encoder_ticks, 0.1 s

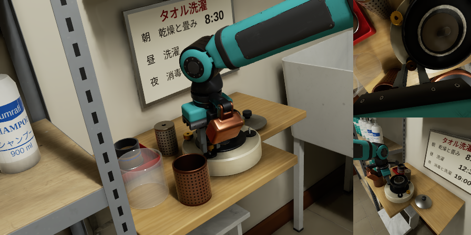R joints -14 1 109 -5 63 -147, 664 139 83, 13 -4 -99, -30 -96 0, 25. Camera 59 667 518, 74 -54 -40, -64 -75 -16
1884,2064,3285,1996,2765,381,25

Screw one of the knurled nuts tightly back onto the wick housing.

1883,2067,3292,1996,2756,383,13
